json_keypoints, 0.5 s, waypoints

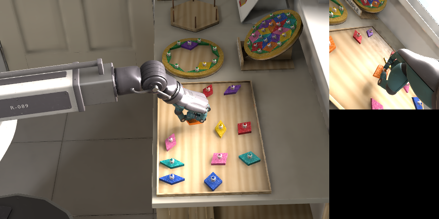R 657 249 42, 0 0 -100, 90 43 0, 0, tips 18 36 104, 19 58 104, 7 33 78, -8 29 71, -17 31 63. Camera 874 -870 1154, -19 70 -68, 97 22 -4
{"arm": {"points": [657.0, 248.4, 162.0, 647.6, 244.5, 42.0, 665.7, 253.0, 41.9], "thumb": [17.8, 35.6, 103.7], "index": [19.2, 58.3, 104.0], "middle": [6.5, 33.0, 77.7], "ring": [-8.0, 29.2, 70.7], "little": [-17.2, 31.2, 62.8]}}

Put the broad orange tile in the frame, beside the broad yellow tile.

{"arm": {"points": [614.8, 400.5, 163.4, 605.2, 402.7, 43.4, 625.0, 399.3, 43.4], "thumb": [17.6, 37.2, 102.3], "index": [19.8, 54.6, 102.2], "middle": [6.6, 33.1, 78.1], "ring": [-8.2, 29.2, 70.0], "little": [-16.8, 30.9, 64.1]}}
